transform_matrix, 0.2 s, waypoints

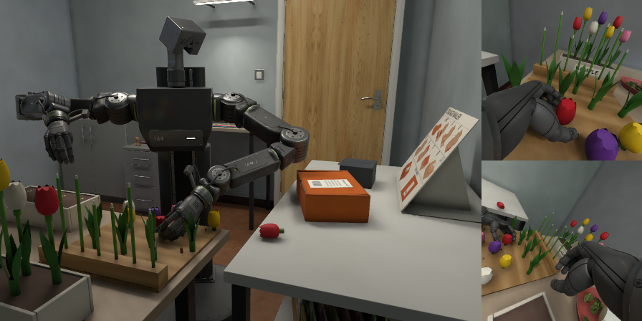R 440 -248 198, 19 24 -95, 93 27 26, 18, tips 13 24 104, 18 54 105, 3 55 106, -10 55 102, -23 57 92. L 537 10 37, 4 -81 -58, -100 -3 -2, 50, tips 13 -8 104, 18 -70 105, 3 -70 105, -11 -71 103, -23 -73 91. Base. Camera 1402 179 413, -97 4 -23, 4 100 0
right matrix: -0.324 0.926 0.194 0.440 0.930 0.274 0.243 -0.248 0.172 0.259 -0.950 0.198; gripper: 0.018; thumb: 0.013 0.024 0.104; index: 0.018 0.054 0.105; middle: 0.003 0.055 0.106; ring: -0.010 0.055 0.102; little: -0.023 0.057 0.092
left matrix: 0.003 -0.999 0.036 0.537 -0.584 -0.031 -0.811 0.010 0.811 -0.019 -0.584 0.037; gripper: 0.050; thumb: 0.013 -0.008 0.104; index: 0.018 -0.070 0.105; middle: 0.003 -0.070 0.105; ring: -0.011 -0.071 0.103; little: -0.023 -0.073 0.091
base: 0.000 0.000 0.000

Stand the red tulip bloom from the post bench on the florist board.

right matrix: -0.324 0.926 0.194 0.439 0.930 0.274 0.243 -0.248 0.172 0.259 -0.951 0.198; thumb: 0.012 0.024 0.104; little: -0.023 0.056 0.092
left matrix: 0.004 -0.999 0.035 0.537 -0.585 -0.031 -0.810 0.013 0.811 -0.017 -0.585 0.044; ring: -0.010 -0.071 0.103
